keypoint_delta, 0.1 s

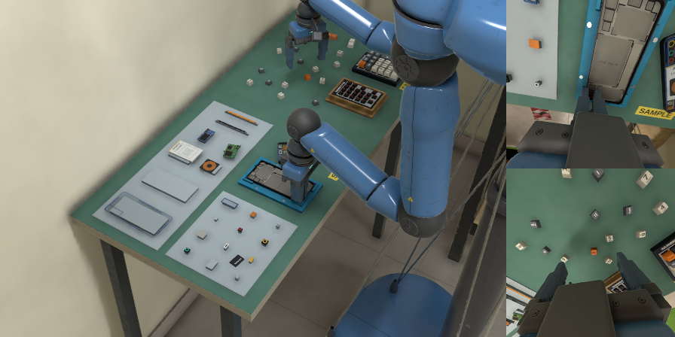R 150 1161 1608, 0 100 0, 92 0 39, 94. L 109 1203 1112, 0 100 0, 53 0 85, 10. Base. Camera 2128, 0 71 71, 100 0 0

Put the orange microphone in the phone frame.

R500500500 L500500501503501505496501494 B500500500
